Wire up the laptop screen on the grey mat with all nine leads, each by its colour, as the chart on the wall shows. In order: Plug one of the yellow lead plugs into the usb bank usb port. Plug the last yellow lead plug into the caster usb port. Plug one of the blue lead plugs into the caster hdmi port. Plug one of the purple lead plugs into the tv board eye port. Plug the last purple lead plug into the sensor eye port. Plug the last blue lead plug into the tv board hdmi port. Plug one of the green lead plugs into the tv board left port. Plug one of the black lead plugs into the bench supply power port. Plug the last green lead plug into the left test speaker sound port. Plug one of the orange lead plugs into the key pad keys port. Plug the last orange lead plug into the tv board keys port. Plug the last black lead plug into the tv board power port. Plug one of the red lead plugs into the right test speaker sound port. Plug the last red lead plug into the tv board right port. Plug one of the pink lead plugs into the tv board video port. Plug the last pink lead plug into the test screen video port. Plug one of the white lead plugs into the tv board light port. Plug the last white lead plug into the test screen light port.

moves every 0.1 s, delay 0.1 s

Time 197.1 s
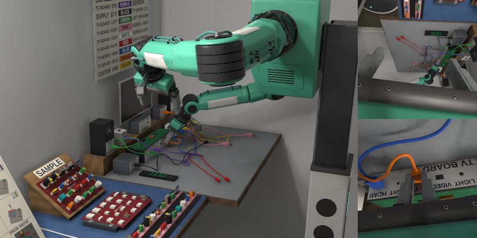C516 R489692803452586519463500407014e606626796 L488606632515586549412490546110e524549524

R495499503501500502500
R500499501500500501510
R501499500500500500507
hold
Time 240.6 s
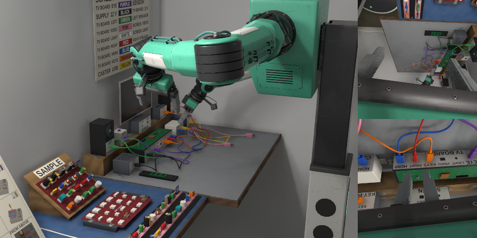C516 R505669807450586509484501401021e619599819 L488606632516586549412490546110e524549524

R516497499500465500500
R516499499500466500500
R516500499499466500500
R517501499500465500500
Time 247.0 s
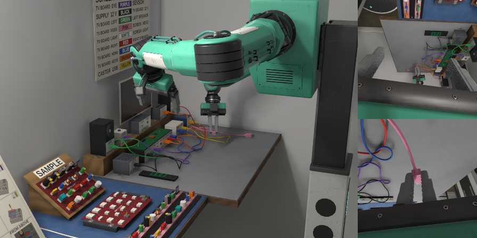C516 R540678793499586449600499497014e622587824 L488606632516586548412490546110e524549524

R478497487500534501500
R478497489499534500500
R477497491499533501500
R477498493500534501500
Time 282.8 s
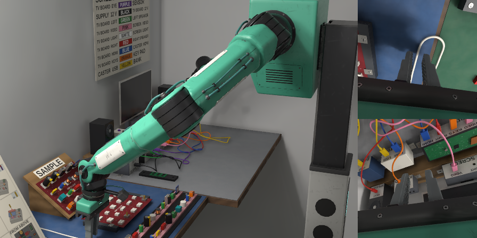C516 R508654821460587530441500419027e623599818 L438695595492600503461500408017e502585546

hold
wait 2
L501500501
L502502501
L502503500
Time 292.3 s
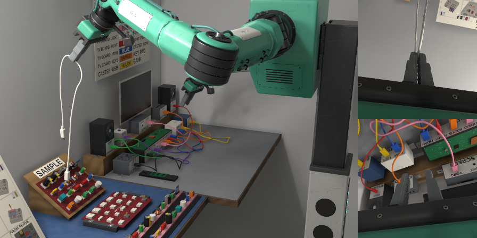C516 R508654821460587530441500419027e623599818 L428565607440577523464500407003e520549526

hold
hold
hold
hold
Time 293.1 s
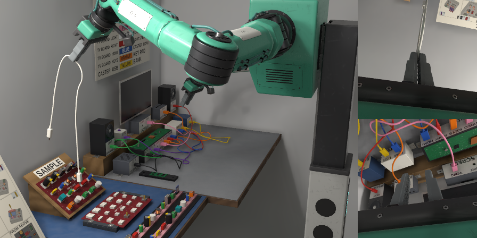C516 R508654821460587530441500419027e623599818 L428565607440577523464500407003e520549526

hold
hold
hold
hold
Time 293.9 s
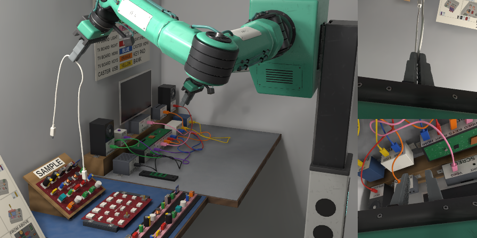C516 R508654821460587530441500419027e623599818 L428565607440577523464500407003e520549526

hold
hold
hold
hold
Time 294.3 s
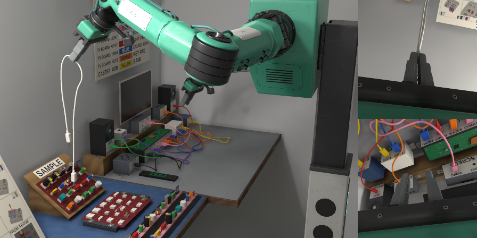C516 R508654821460587530441500419027e623599818 L428565607440577523464500407003e520549526

hold
hold
hold
hold
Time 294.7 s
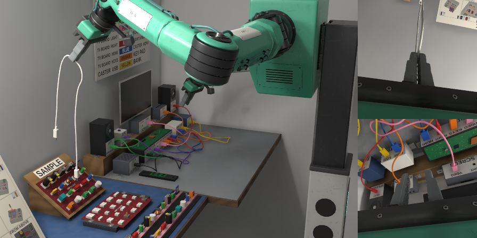C516 R508654821460587530441500419027e623599818 L428565607440577523464500407003e520549526

L505499505500501500500
L509500511500502500500
L513500516500502500500
L515501520500502500500
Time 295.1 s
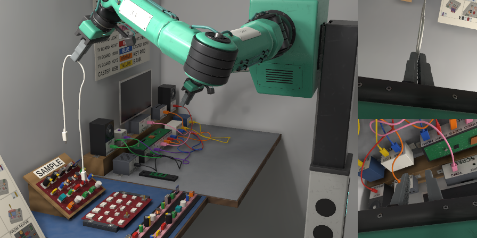C516 R508654821460587530441500419027e623599818 L430565609440577524462500407003e519549526

L518501523501503500500
L520501526501504500500
L523502530500504500500
L525502533500504500500e481504510
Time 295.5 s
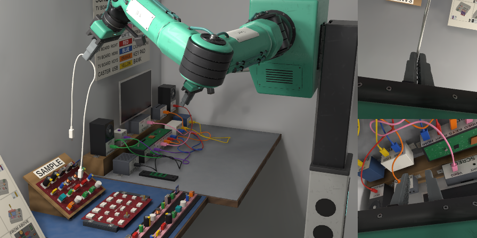C516 R508654821460587530441500419027e623599818 L437565619441576527459501409003e517550528

L527502537500504500500e478504513
L529502540500505500500
L532504543500506500500
L534503546500506500500
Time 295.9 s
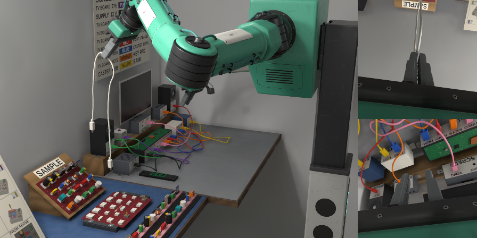C516 R508654821460587530441500419027e623599818 L448567634443576530453500412003e508552533

L534503547500506500500
L534503547500506499500e459508538
L534504547501506499500e460506544
L535504547501506500500e460507550
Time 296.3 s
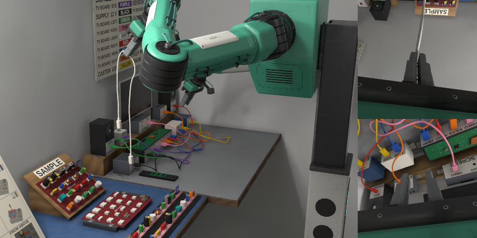C516 R508654821460587530441500419027e623599818 L463569655446577535445500416003e491557547

L535504546500506500500e461507555
L535503546500506500500e464504560
L534505547500505500500e467503563
L533507547500505499500
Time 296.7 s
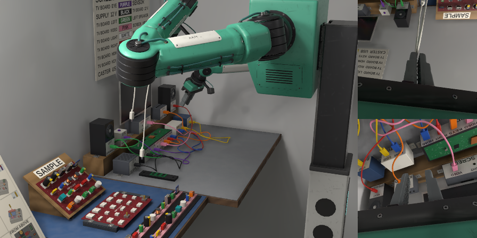C516 R508654821460587530441500419027e623599818 L478571675449577540438500421003e475559571

L532509547500505499500
L532510547500505499500e484495563
L531512546500505499500e489486558
L530514546500505499500
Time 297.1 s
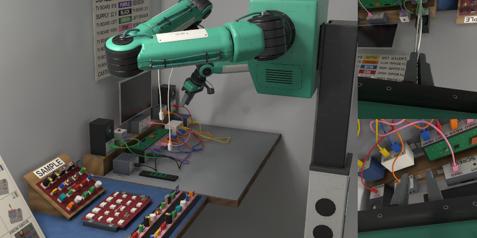C516 R508654821460587530441500419027e623599818 L492575696453577543433500426003e465559601

L529516546500504499500
L528517546499503499500
L526518545499503499500e507508555
L526519544500504499500e510509549
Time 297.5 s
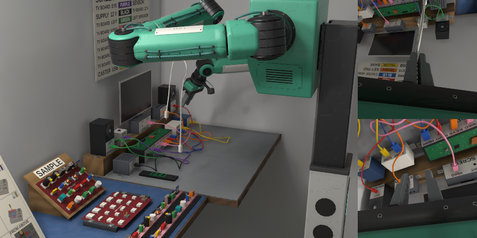C516 R508654821460587530441500419027e623599818 L505582717456578544429500430003e465559629

L526519543500504498500e513511546
L526519543499503498500e515510546
L524517541499503499500e516508542
L522516538500503499500e516507536
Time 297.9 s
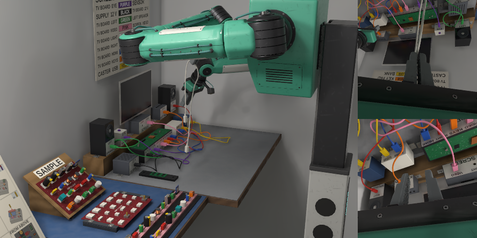C516 R508654821460587530441500419027e623599818 L517591737460580544426500433003e471563651

L519514534500503499500
L517513530
L516511527500502499500
L514510524500502499500
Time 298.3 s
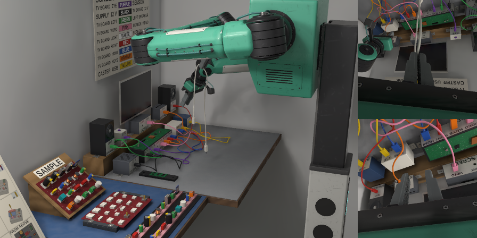C516 R508654821460587529441500419027e623599818 L526598753462581545423500436003e479566666

L512508520
L511507517500501500500
L509505513
L507504509500501500500
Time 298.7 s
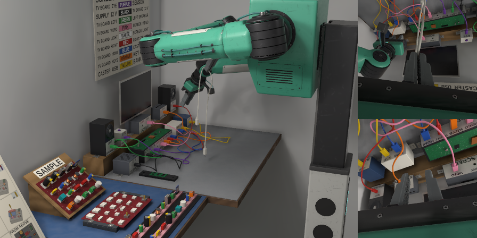C516 R508654821460587529441500419027e623599818 L532602763464582545422500437003e484568674

L504501504
hold
L500499498
hold
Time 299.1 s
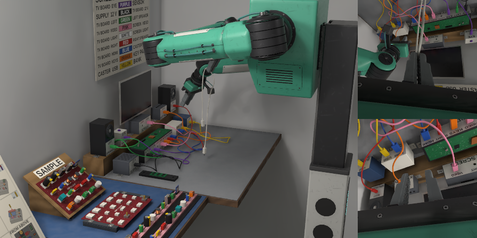C516 R508654821460587529441500419027e623599818 L533603766464582545421500438003e486569676

hold
hold
hold
L500499497
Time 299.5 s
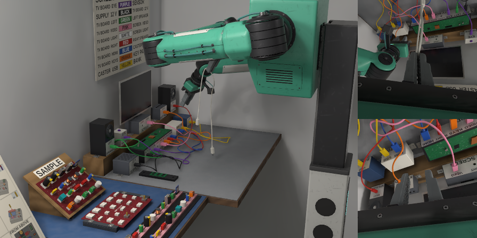C516 R508654821460587529441500419027e623599818 L533603766464582545421500438003e486569676

hold
hold
hold
hold
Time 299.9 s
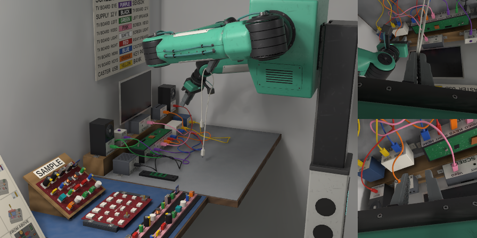C516 R508654821460587529441500419027e623599818 L533604766464582545421500438003e486569676

L502505498
L502512496e500504498
L503516493499500499500e499507496
L505517489e499508496
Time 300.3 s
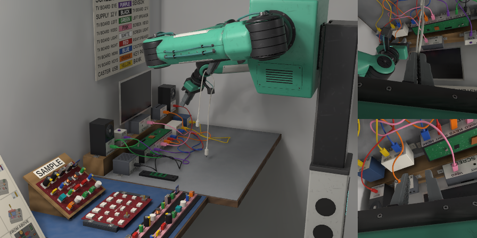C516 R508654821460587529441500419027e623599818 L533606765464582545422500438003e486570675

L507516485
L509515481499500499500
L509516478498500499500
L507517476498500499500
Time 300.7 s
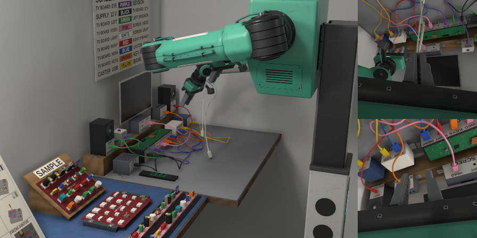C516 R508654821460587529441500419027e623599818 L536614760466583544421500438003e485574673

L505518473498500499500
L503520470499500498500
L501521468499500498500e492511479
L500521467498500499500e492509479
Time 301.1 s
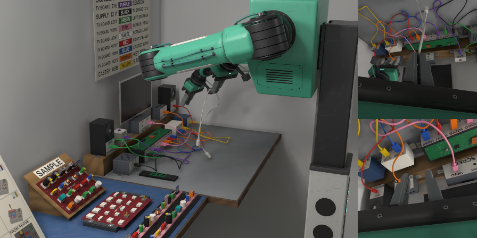C516 R508654821460587529441500419027e623599818 L537622749467585542421500438003e483580666

L499522467498500499500e492510477
L500523468498500498500e493512476
L502525469498500498500e496513478
L504526471497500498500
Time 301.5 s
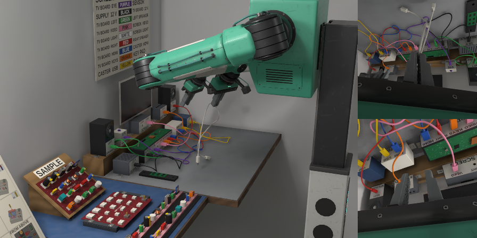C516 R508654821460587529441500419027e623599818 L537632735469586540421500438003e479584656

L507529474497500498500
L509530476497500498500
L510531477497500497500e503516486
L509532478496500497500e503514487
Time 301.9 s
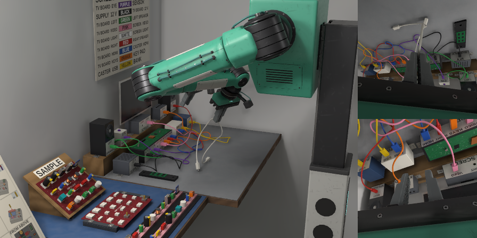C516 R508654821460587529441500419027e623599818 L539645724472589536421500438003e479592649

L509532479496500497500e504515488
L510532479497500497500e505515487
L509532479497500497500e505515486
L508532479497500497500e506515486
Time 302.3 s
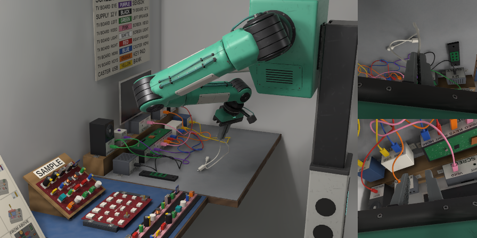C516 R508654821460587529441500419027e623599818 L543660715476592531421500438003e481599643

L508533479497500497500e506515487
L508533480497500498500e506514487
L508533480497500498500e507513488
L507533481497500497500e506512487
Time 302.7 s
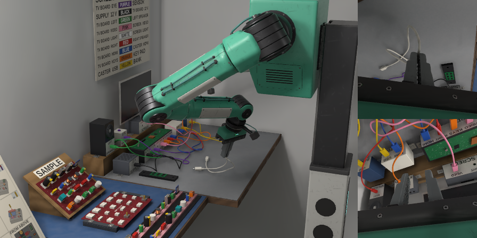C516 R508654821460587529441500419027e623599818 L546675706479594527421500438003e484605637

L507534480497500497500e506513487
L506532481497500498500e507512488
L506528483497500498500e506510490
L505521486498500498500e505507492
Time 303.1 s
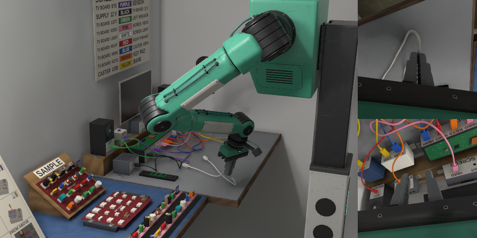C516 R508654821460587529441500419027e623599818 L548690698483596522421500438003e487611631

L503512492
hold
hold
hold
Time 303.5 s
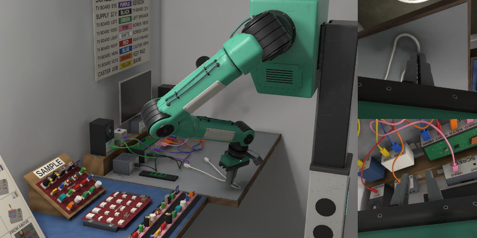C516 R508654821460587529441500419027e623599818 L549696695484597520421500438003e488613629

hold
hold
L500499499500500500521
hold
hold
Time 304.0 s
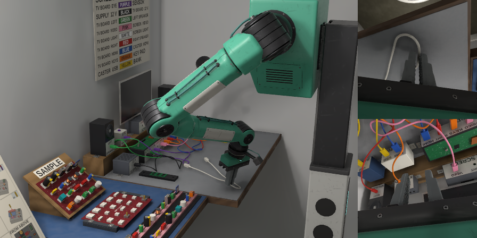C516 R508654821460587529441500419027e623599818 L549696695484597520421500438018e488613629

hold
L500495498
L499485498500501500500
L497473499e489486502
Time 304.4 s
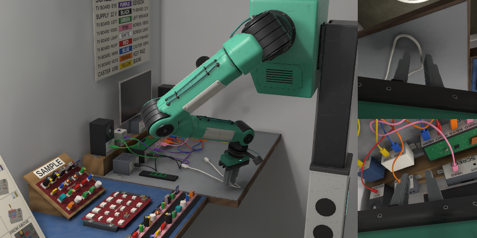C516 R508654821460587529441500419027e623599818 L549695694484597520422500438024e488613629

L494463499500502500500e485480502
L489459496500504501500e481475497
L481459490501506501500e477468488
L473462484502508501500e474460477
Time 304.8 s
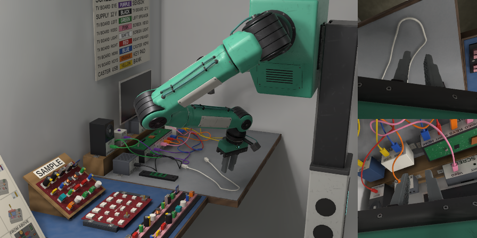C516 R508654821460587529441500419027e623599818 L546680694485597521419500441024e482605629

L464468479502510501500e473453465
L459472475502512501500e476448456
L458475474503513501500e481444451
L458474474503513502500e488444447
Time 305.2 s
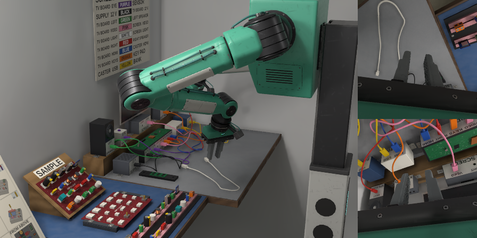C516 R508654821460587529441500419027e623599818 L531666686487596525411500454024e471585614

L461473474503513502500e499454438
L464472473503513501500e508460431
L468471471503514501500e519469429
L472468470504515501500e528473428
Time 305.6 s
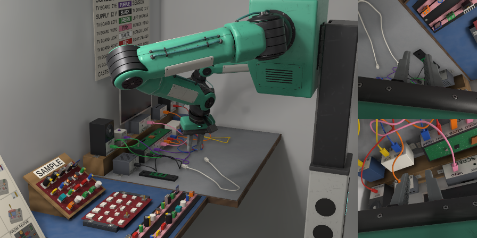C516 R508654821460587529441500419027e623599818 L513654675491594532404500473024e469565588

L478468470504515501500e532474434
L481467470504515501500e536474440
L484466470504515501500e541479444
Re498502499 L487466470503515501500e543482451
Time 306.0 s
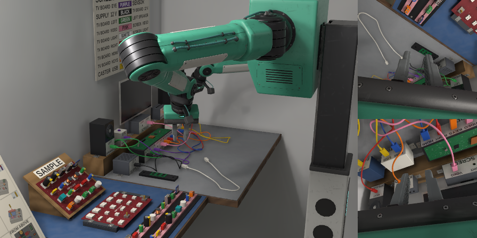C516 R508654821460587530441500419027e623599818 L502640662499592538400501495024e483553557

L487466469503516501500e545490455
Re498500500 L488466469504516500500e546496461
L488467469503516500500
L489466469503516500500
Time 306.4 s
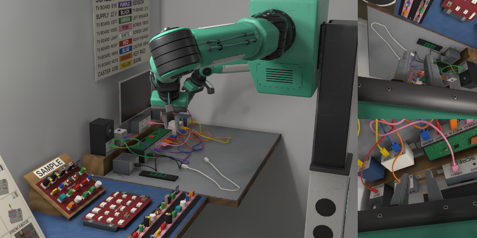C516 R508654821460587530441500419027e623599818 L496625649508590543402500518024e503548536

L489466470504516499500
L490469472503515499500
L492475477502512499500
L495483484502508499500
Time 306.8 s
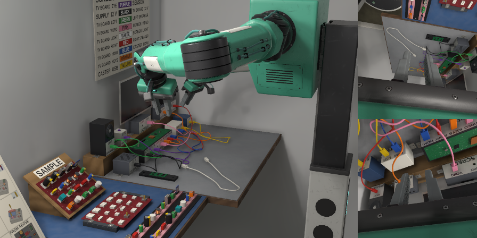C516 R508654821460587530441500419027e623599818 L490610636519587545408500540024e518549527

L498492493
hold
hold
L502500500
